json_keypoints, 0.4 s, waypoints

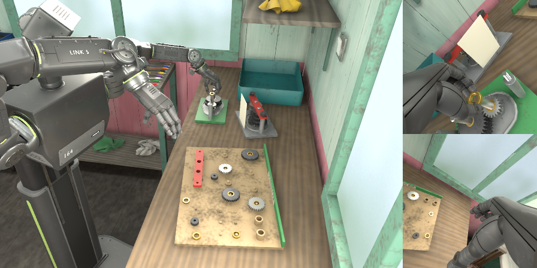R 424 8 416, 0 0 -100, 100 0 0, 81, tips 13 -10 103, 18 89 104, 3 90 105, -11 90 102, -24 88 86. L 225 725 127, 0 0 -100, -94 -33 0, 20, tips 12 -23 105, 20 -55 105, 5 -55 105, -8 -36 47, -18 -35 43. Base. Camera 836 -567 883, -38 73 -57, 89 46 0
{"right": {"points": [424.6, 8.0, 536.4, 374.0, 7.7, 416.5, 474.6, 7.7, 416.2], "thumb": [12.5, -10.4, 103.3], "index": [17.8, 89.0, 104.3], "middle": [3.3, 89.6, 105.3], "ring": [-10.6, 89.9, 102.2], "little": [-23.7, 87.8, 85.8]}, "left": {"points": [225.9, 725.6, 247.2, 206.8, 718.9, 127.2, 244.2, 732.1, 127.1], "thumb": [12.3, -22.9, 104.7], "index": [20.1, -55.4, 105.2], "middle": [4.7, -55.0, 105.0], "ring": [-8.4, -35.9, 47.2], "little": [-18.3, -35.1, 42.8]}, "base": [0.0, 0.0, 0.000]}

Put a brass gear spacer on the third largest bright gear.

{"right": {"points": [424.5, 8.1, 536.4, 374.0, 7.9, 416.5, 474.6, 7.9, 416.2]}, "left": {"points": [225.5, 725.6, 240.6, 213.5, 721.4, 120.7, 236.8, 729.7, 120.6], "thumb": [12.6, -30.6, 103.0], "index": [19.5, -51.7, 104.3], "middle": [4.7, -50.7, 103.6], "ring": [-8.6, -36.4, 47.4], "little": [-17.6, -35.1, 42.9]}, "base": [0.1, 0.0, 0.000]}
